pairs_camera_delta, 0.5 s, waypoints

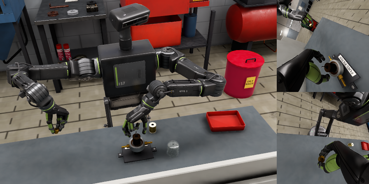R -358 162 1131, -6 95 30, 43 -24 87, 17, tips 15 30 124, 24 62 125, 7 62 125, -10 43 56, -22 42 51. L -9 180 1152, 8 94 34, 99 -12 9, 50, tips 15 -14 124, 24 -79 125, 6 -79 125, -10 -40 66, -22 -39 60. Base. Camera 967, -4 -80 -60

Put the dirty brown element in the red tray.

R: position x=+0 y=+0 z=+0 grip=-15 thumb thumb_x=+1 thumb_y=+18 thumb_z=-6 index index_x=-2 index_y=-11 index_z=-4 middle middle_x=+0 middle_y=-9 middle_z=-4 ring ring_x=+0 ring_y=+0 ring_z=+0 little little_x=+0 little_y=+0 little_z=+1 | L: position x=+0 y=+26 z=+19 rotation rx=-0.1 ry=+0.0 rz=+0.0 grip=-18 thumb thumb_x=+0 thumb_y=-9 thumb_z=+0 index index_x=+0 index_y=+10 index_z=+0 middle middle_x=+0 middle_y=+10 middle_z=+0 ring ring_x=+0 ring_y=+1 ring_z=-1 little little_x=+0 little_y=+0 little_z=+0
